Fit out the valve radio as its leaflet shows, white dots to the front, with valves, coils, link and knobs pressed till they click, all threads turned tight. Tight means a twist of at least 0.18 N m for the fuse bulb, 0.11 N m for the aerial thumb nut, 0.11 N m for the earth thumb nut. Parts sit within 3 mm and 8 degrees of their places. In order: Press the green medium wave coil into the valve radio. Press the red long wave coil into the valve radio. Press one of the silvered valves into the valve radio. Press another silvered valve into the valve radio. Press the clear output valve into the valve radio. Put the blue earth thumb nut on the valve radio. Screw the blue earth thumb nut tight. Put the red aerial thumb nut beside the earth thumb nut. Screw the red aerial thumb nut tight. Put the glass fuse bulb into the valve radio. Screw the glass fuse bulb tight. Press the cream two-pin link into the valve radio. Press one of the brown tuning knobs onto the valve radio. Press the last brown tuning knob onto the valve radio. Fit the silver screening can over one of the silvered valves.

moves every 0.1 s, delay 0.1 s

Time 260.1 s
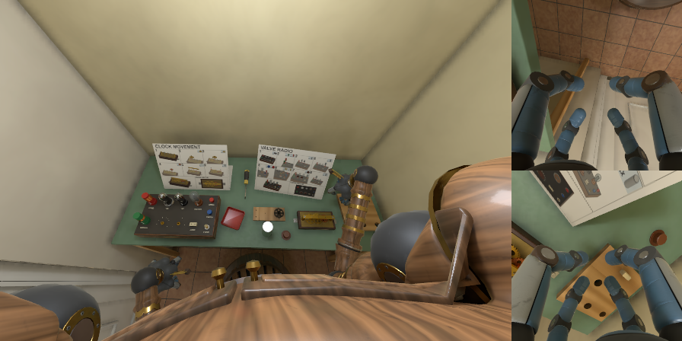C557 R619714354511597520599489502042t500469679i531500679m500531679r469500679e574676246 L398740260482598512578522442059t500540679i539500679m500461679r461500679e458649162

R529502504494501502500
R527502504494502502500
R528503504494502502500
R532505505494501502500
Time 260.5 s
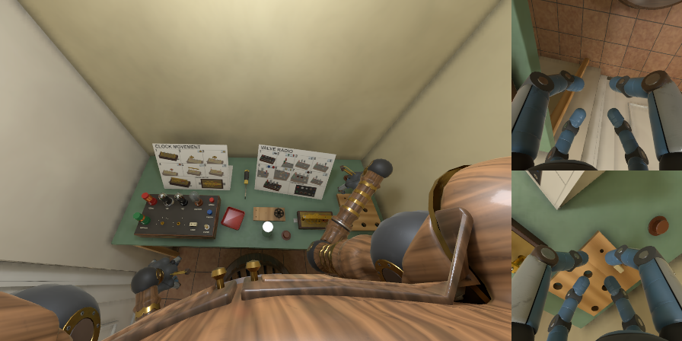C557 R632716356505599511600494501042t500469679i531500679m500531679r469500679e563676271 L398740260482598512578522442059t500540679i539500679m500461679r461500679e458649162

R536507506494500502500
R537509506494500502500
R533516505495501501500
R526522503497501500500
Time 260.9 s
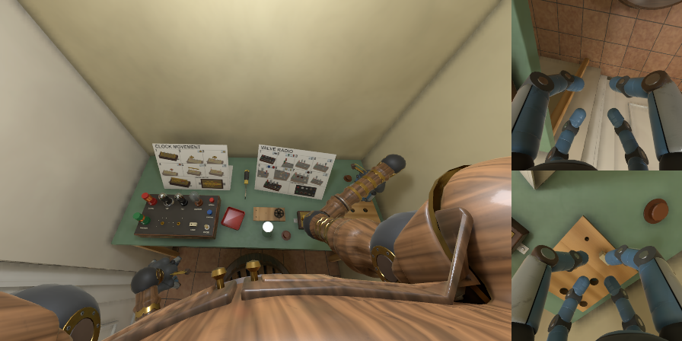C557 R648720358500600503600500501042t500469679i531500679m500531679r469500679e562670297 L398741259482598512578522442059t500540679i539500679m500461679r461500679e458649161

R514517500
R504508499500500499500
R500502499
hold
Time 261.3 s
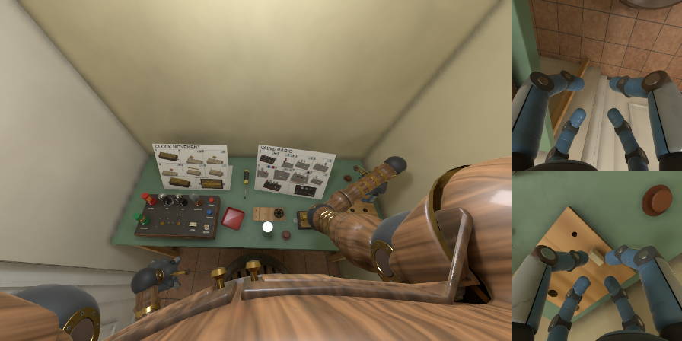C557 R653727358499600500600501501042t500469679i531500679m500531679r469500679e566667303 L398740259482598512578522442059t500540679i539500679m500461679r461500679e458649161

hold
hold
hold
hold
R499498498
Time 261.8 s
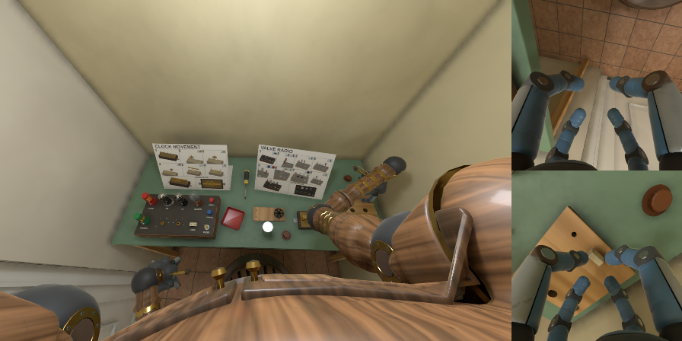C557 R653727358500600500600500501042t500469679i531500679m500531679r469500679e566667303 L398740259482598512578522442059t500540679i539500679m500461679r461500679e458649161

hold
hold
hold
R500511499500502500500
R500523498499504500500
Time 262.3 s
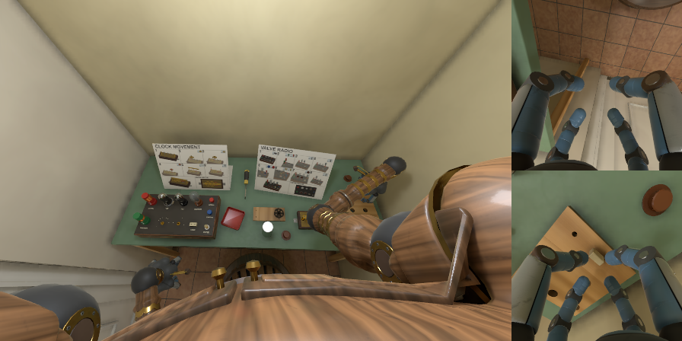C557 R653727358500600501600500501042t500469679i531500679m500531679r469500679e566667303 L398740259482598512578522442059t500540679i539500679m500461679r461500679e458649161

R500523498
R500517499500501499500
R499512499
R499506499
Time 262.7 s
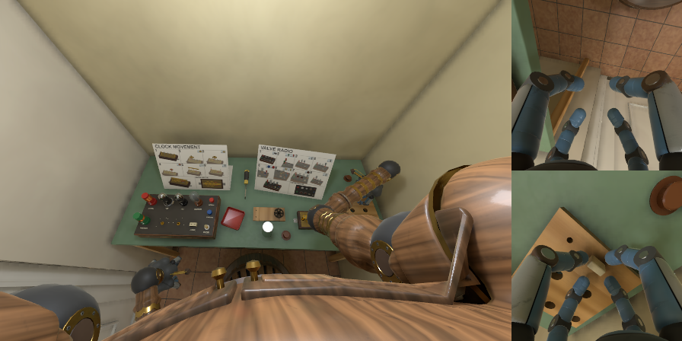C557 R653736358500600499600500497042t500469679i531500679m500531679r469500679e566667302 L398740259482598512578522442059t500540679i539500679m500461679r461500679e458649161

R499502499
hold
hold
hold
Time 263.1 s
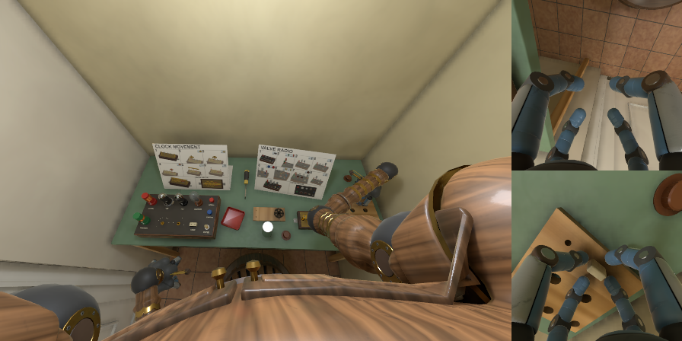C557 R653739358500600499600500497042t500469679i531500679m500531679r469500679e566668301 L398740259482598512578522442059t500540679i539500679m500461679r461500679e458649161

Rt500505500i495500500m500495500r505500500
hold
Rt500505500i495500500m500494500
Rt500505500i495500500m500494500r505500500
Rt500505500i495500500m500494500r505500500
